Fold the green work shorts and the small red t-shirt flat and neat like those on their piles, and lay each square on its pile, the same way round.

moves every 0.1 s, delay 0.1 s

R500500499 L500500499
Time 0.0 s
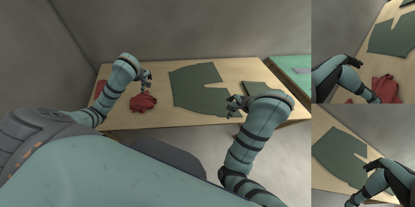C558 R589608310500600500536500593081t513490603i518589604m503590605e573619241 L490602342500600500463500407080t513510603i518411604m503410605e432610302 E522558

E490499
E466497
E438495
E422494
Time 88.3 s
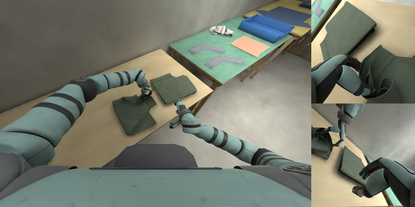C558 R534638328497593537493463593030t512518605i518561605m504560605e604610255 L484654360467592478423460449044t513489605i518432605m504432605e436574310 E500556

L499500506505495494500
L499499508506493493500t500501500
L498499509506492493500
L497500510506492492500
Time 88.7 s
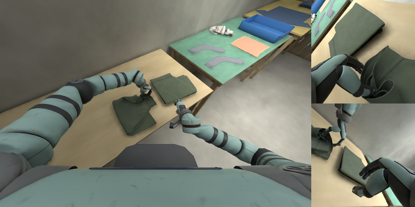C558 R535638328497593537493463593030t512518605i518561605m504560605e604610255 L484654364476595483425470441044t512489604i518432605m504432605e432575309 E500556

L497500511507493492500
L496499512507492493500
L495499513506491493500
L495499516506491494500e497510495
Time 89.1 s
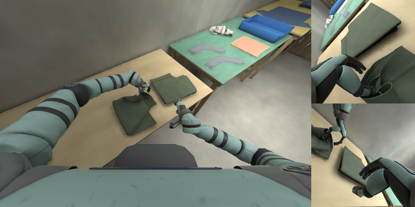C558 R535638328497593537493463593030t512518605i518561605m504560605e604610255 L483654369489599490431485430045t513490604i518432605m504432605e428578307 E500556

L494500518506490496500t500500501e502517492
L493500520506489496500e507520490
L491499521505489497500e510518491
L492499517505489497500t499499500e511519490
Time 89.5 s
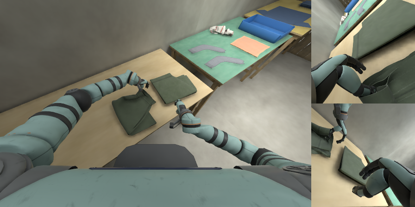C558 R535638328497593537493463593030t512518605i518561605m504560605e604610255 L480653378498600497442496419045t513490605i518432605m504432605e429584304 E500556

L494499512505489497500e510521488
L495495508505492498500e506516489
L496490504505496498500e499511492
L497484502504498499500e495507494
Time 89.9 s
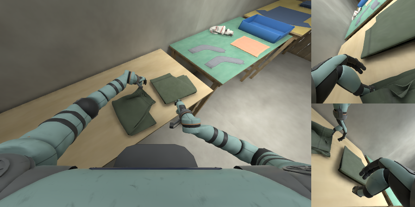C558 R535638328497593537493463593030t512518605i518561605m504560605e604610255 L478652384502600503455504411045t513489605i518432605m504432605e433592299 E500556

L497480501503498499500e494506495
L498482500503499499500e494505496
L499485500502499499500e496503497
L500490499e498502498
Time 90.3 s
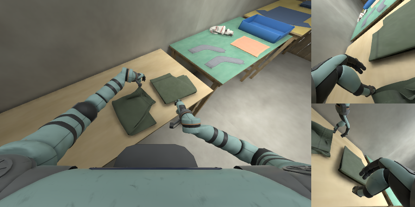C558 R535638328497593537493463593030t512518605i518561605m504560605e604610255 L476644385504600509457509410044t512489605i518432605m504432605e430595297 E500556

L500496499501500500500e499501499
hold
hold
hold
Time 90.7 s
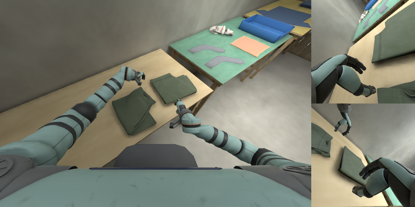C558 R535638328497593537493463593030t512518605i518561605m504560605e604610255 L476642386504599510458511410044t512489605i518432605m504432605e429595296 E500556

hold
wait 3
B497504498
B490513494
B482522489
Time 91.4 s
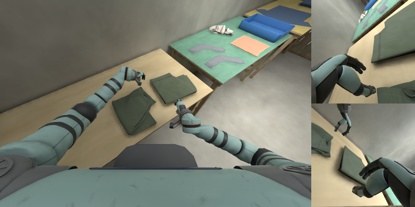C558 R534639327497593537493463593030t512518605i518561605m504560605e603610255 L476642385504599510458510410044t512489605i518432605m504432605e429595296 E500556

B476531485
B470538482
B466544479
B464547477
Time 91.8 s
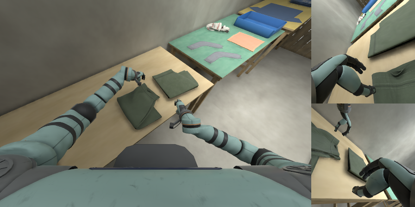C558 R534638327497593537493463593030t512518605i518561605m504560605e606610258 L476642385504599510458511410044t512489605i518432605m504432605e431595297 E500556

B462549476
B462549476
B464547477
B467543479
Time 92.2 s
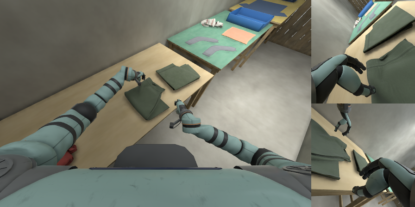C558 R535638328497593537493463593030t512518605i518561605m504560605e606610258 L476641386504599510458511410044t512489605i518432605m504432605e432595298 E500556

B471537482
B477530485
B484521490
B491511495
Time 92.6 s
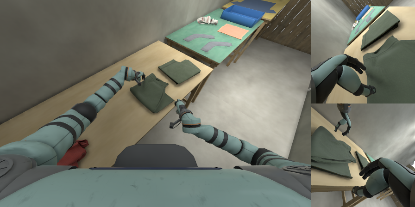C558 R535638328498593537493462592030t512518605i518561605m504560605e606610257 L477641386504599510458511410044t512489605i518432605m504432605e431595298 E500556

hold
hold
hold
hold
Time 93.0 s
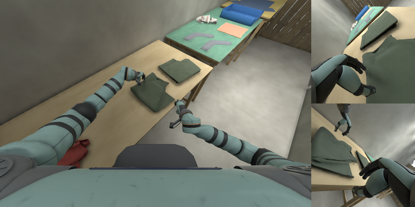C558 R534638328497593537493463593030t512518605i518561605m504560605e603610255 L476642385504599510458511410044t512489605i518432605m504432605e429595296 E500556

hold
hold
hold
hold
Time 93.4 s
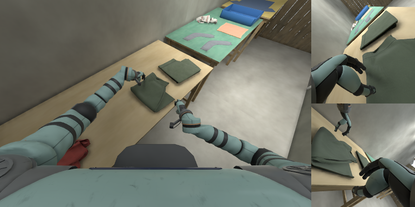C558 R535638328497593537493463593030t512518605i518561605m504560605e604610255 L476642386504599510458511410044t512489605i518432605m504432605e430595296 E500556

hold
L502499498501501499500
L505499498501504498500
L508498497502507497500
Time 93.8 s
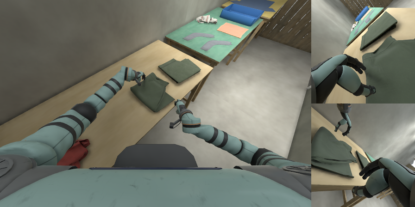C558 R535638328497593537493463593030t512518605i518561605m504560605e604610255 L477642385505599511457512411044t512489605i518432605m504432605e429596296 E500556

L512497496503508495500
L515495496505510493500
L517492497507512491500e498502498
L518489497509512490500e497502498
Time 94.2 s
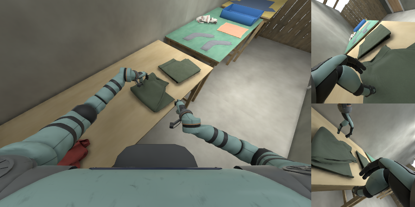C558 R535638328497593537493463593030t512518605i518561605m504560605e604610255 L483640384515598515446521419044t512489605i518432605m504432605e429597295 E500556

L517486498512511489500e497503496
L516483500514509488500e498504495
L512480503516506487500e498505495
L507478506518503487500e498506494
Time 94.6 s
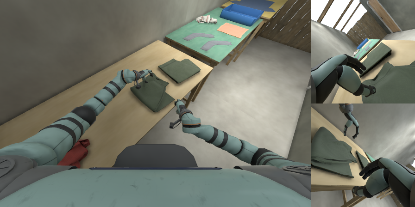C558 R535638328497593537493463593030t512518605i518561605m504560605e604610255 L491633385535589529440545434044t512489605i518432605m504432605e428598294 E500556

L501478509518498488500e498506494
L494479511517493489500e498506493
L485482513516488491500e497507493
L477488515513483494500e498507492
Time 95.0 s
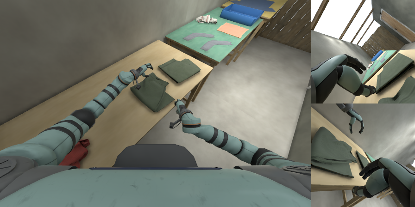C558 R535638328497593537493463593030t512518605i518561605m504560605e604610255 L491622391546571554453570447044t512489605i518432605m504432605e427600291 E500556

L470497514508480498500e498507492
L466506512503479501500e498507492
L463516508498479504500e498507492
L463524503491480507500e497506493
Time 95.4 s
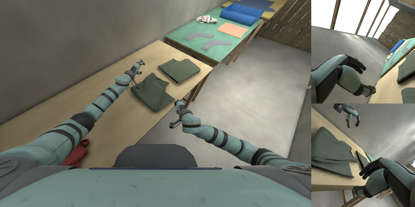C558 R535638328497593537493463593030t512518605i518561605m504560605e604610255 L476622397527565571471576442044t512489605i518432605m504432605e426603288 E500556

L466526499487484507500e496503495
L471523496485489507500e494500497
L476519493484494506500e493498499
L482516490483498505500e492497500
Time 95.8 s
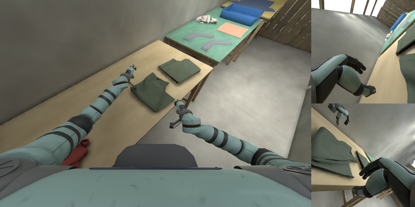C558 R535638328497593537493463593030t512518605i518561605m504560605e604610255 L461633397505580560477560423044t512489605i518432605m504432605e424604286 E500556

L488514488484502505500e492497501
L494511486484506504500e492496501
L499509484485509502500e493496501
L502506484487510501500e493496501
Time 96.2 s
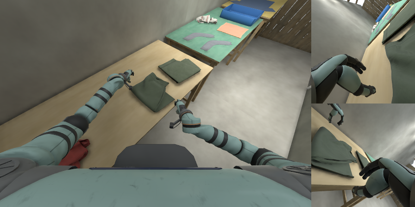C558 R535638328497593537493463593030t512518605i518561605m504560605e604610255 L457640390502592539469537412044t512489605i518432605m504432605e420603286 E500556

L504504484489511500500e494497501
L506502485491512499500e495497500
L506500486493511498500e495497500
L506498488495510498500e496497500
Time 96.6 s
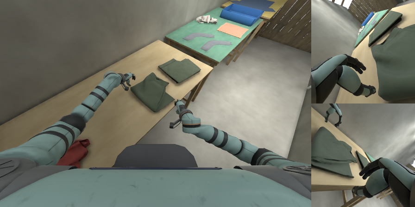C558 R535638328497593537493463593030t512518605i518561605m504560605e604610255 L459641383507597523454524414044t512489605i518432605m504432605e418601286 E500556

L505498490496508499500e497498501
L504498493498506499500e498499501
L502499496499504499500
hold
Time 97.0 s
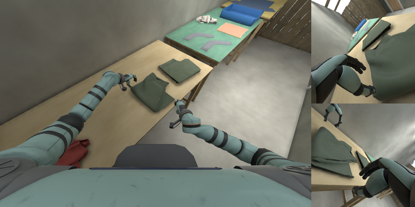C558 R535638328497593537493463593030t512518605i518561605m504560605e604610255 L461641380511598518445521419044t512489605i518432605m504432605e416601286 E500556

L500500499
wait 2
Re503496506
Re511485522
Re515475535
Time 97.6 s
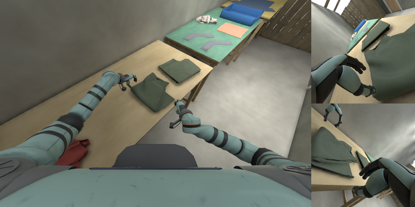C558 R535638328497593537493463593030t512518605i518561605m504560605e604609256 L461641379512598517445521419044t512489605i518432605m504432605e416600286 E500556

R500500500e513470539
Re509469538
Re505469537
Re501468537
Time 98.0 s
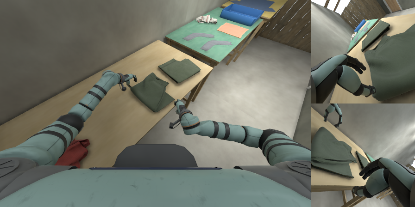C558 R534638328497593538493462592030t512518605i518561605m504560605e609597272 L461641379512598517445521419044t512489605i518432605m504432605e416600286 E500556

R498500500499501500500t500496500i500504500m500505500e495475532 L500500499t500505500i500495500m500495500
R491500505498503500500t500490500i500510500m500510500e487493520 L500501499t500509500i500491500m500491500
R483500510497506500500t500486500i500513500m500513500e478510512 L500503499500501500500
R475500513497509500500e469520510 L500504498500502500500i500496500
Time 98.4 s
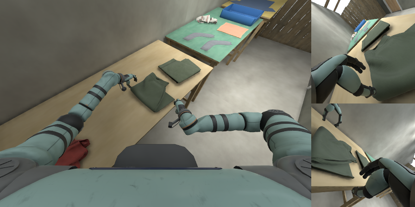C558 R533638329498593537495463593037t512515605i518565605m504565605e607588285 L461641379512598517445521419053t512493605i518428606m504428606e416601286 E500556

R471501515496511500500e461524509 L500505498501502499500
R469501516496513501500e456523507 L500506499501502499500
R469501516496513501500 L501507499
R471501513496513501500 L501506498501502500500
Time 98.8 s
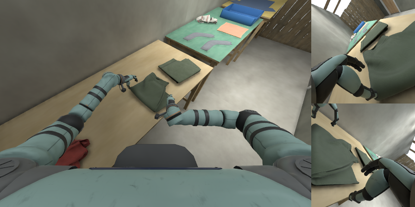C558 R521639336503595531511469594057t512504605i518574605m504574605e591597289 L461643379513598518443522421062t512498605i518423605m503423605e416601286 E500556

R474503510497514501500 L501506498501502500500
R477505507497514501500 L500507498500502499500
R479508505498514501500e460508497 L500507498500502499500
R480512504499514501500 L501506499501502500500
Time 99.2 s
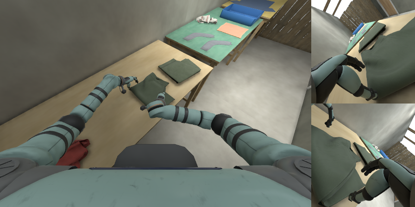C558 R509640341508597523532475592058t512504605i518574605m504574605e570605288 L462646379514597518441523423062t512498605i518423605m503423605e417601286 E500556

R482514503499513501500 L501506499501502500500
R484515501499512501500 L501505498
R487515500499511501500 L501505498500501500500
R491512499499509501500e480497500 L501504499500502500500
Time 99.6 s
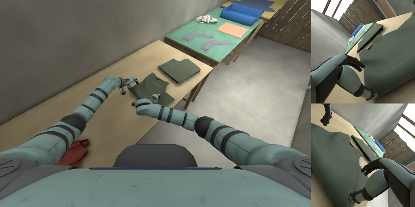C558 R501646342511598519550478584058t512504605i518574605m504574605e554607286 L462649379515597518439524425062t512498605i518423605m503423605e418602286 E500556

R495508498499506501500e488496502 L501502499
R499504499500502500500
hold
hold
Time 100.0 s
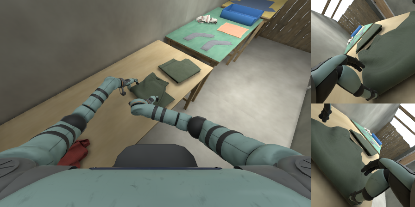C558 R498650342512598517558479579058t512504605i518574605m504574605e547605286 L462650378516597518437524426062t512498605i518423605m503423605e419602286 E500556

R500500499 L500500499
R500501499 L500502499
R500504499 L500504499
R500508499e499496504 L501507499
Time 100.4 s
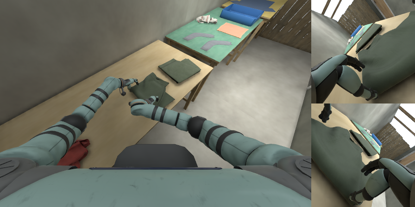C558 R498650342512598517558479579058t512504605i518574605m504574605e547605286 L462650378516597518438524426062t512498605i518423605m503423605e419602286 E500556

R500511498500501500500e498494506 L501510499
R500513499e497495505 L500512499501500500500
R499513499e496496504 L499513499
R499512499500501501500e496497503 L500511499
